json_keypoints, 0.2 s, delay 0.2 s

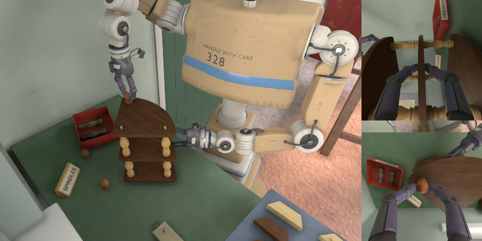R 315 -293 291, -1 1 -100, 35 94 1, 19, tips 0 -17 145, 0 18 146. L 304 -179 137, 36 -93 1, 0 0 -100, 5, tips 0 11 145, 0 -11 145. Base. Camera 870 202 802, -67 -35 -66, -46 89 0
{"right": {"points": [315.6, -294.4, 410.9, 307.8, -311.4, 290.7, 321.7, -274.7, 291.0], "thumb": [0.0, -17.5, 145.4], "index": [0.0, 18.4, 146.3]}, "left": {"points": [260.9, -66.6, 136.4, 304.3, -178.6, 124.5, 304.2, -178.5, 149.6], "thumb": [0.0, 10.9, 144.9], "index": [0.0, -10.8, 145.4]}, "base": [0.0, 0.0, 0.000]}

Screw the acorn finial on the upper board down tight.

{"right": {"points": [316.5, -294.4, 410.5, 311.8, -305.5, 290.4, 319.5, -281.1, 290.5], "thumb": [0.0, -18.5, 145.4], "index": [0.0, 19.5, 146.3]}, "left": {"points": [260.5, -67.0, 136.1, 303.7, -179.0, 126.7, 303.7, -178.9, 146.7], "thumb": [0.0, -18.7, 126.2], "index": [0.0, 32.0, 112.6]}}
